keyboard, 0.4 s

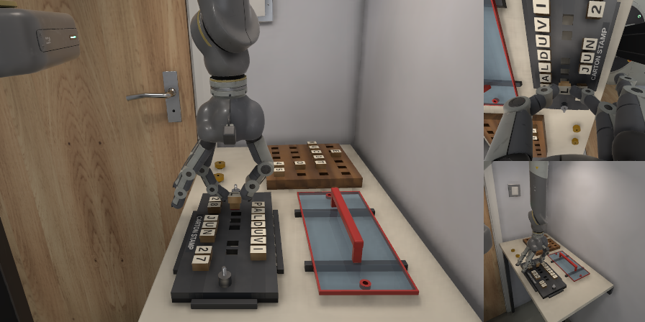R -25 284 592, 0 100 4, -100 0 4, 18, tips 0 -22 175, 30 99 175, 0 20 177, -30 108 170. Camera 354, -1 36 93, 100 4 0

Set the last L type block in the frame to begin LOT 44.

> d1 f4 x14
